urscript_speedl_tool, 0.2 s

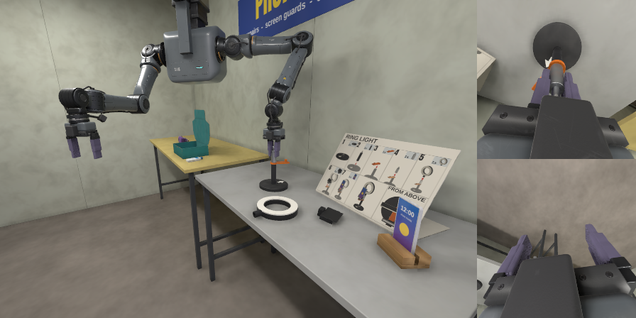R -586 175 804, 0 100 0, -97 0 26, 94. L 165 247 1026, 1 100 0, -75 1 66, 24. Base. Camera 417, -1 25 97, 100 3 0

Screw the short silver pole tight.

speedl(in_tool([0.000, 0.000, 0.000, 0.00, 0.00, 0.00]), a=5) # right
rq_move(0) # right
speedl(in_tool([0.000, 0.000, 0.000, 0.01, 0.01, 1.77]), a=5) # left
rq_move(255) # left
set_base([0.000, 0.000, 0.00])
